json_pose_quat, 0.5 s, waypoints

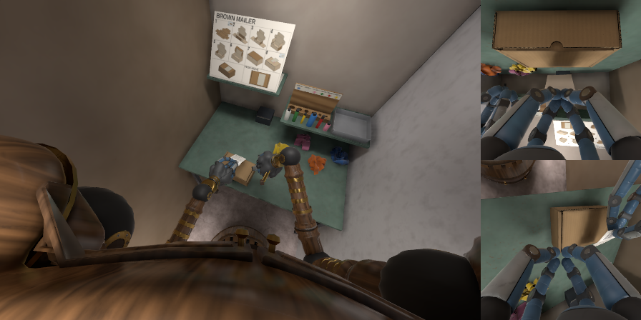R 520 -20 155, 23 37 -90, 85 38 37, 12, tips 0 -16 179, 16 0 179, 0 16 179, -16 0 179. L 520 135 161, 84 -27 -47, -10 78 -62, 4, tips 0 12 178, 10 0 179, -1 -12 178, -12 0 177. Base. Head 10 60. Camera 98 12 958, 49 9 -87, 18 -98 0
{"right": {"position": [0.520, -0.020, 0.155], "rotation": [0.000, -0.512, -0.830, -0.220], "gripper": 0.012, "thumb": [0.000, -0.016, 0.179], "index": [0.016, 0.000, 0.179], "middle": [0.000, 0.016, 0.179], "ring": [-0.016, 0.000, 0.179]}, "left": {"position": [0.520, 0.135, 0.161], "rotation": [0.440, -0.199, 0.833, -0.269], "gripper": 0.004, "thumb": [0.000, 0.012, 0.178], "index": [0.010, 0.000, 0.179], "middle": [-0.001, -0.012, 0.178], "ring": [-0.012, 0.000, 0.177]}, "base": [0.000, 0.000, 0.000], "head": [0.179, 1.049]}

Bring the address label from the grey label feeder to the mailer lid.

{"right": {"position": [0.562, 0.053, 0.137], "rotation": [0.077, -0.503, -0.837, -0.201], "thumb": [0.000, -0.015, 0.178], "index": [0.016, 0.000, 0.178], "middle": [0.000, 0.015, 0.178], "ring": [-0.015, 0.000, 0.178]}, "left": {"position": [0.517, 0.135, 0.130], "gripper": 0.000, "thumb": [0.000, 0.007, 0.176], "index": [0.002, 0.001, 0.174], "middle": [-0.001, -0.006, 0.174], "ring": [-0.005, 0.000, 0.174]}, "head": [0.178, 1.048]}
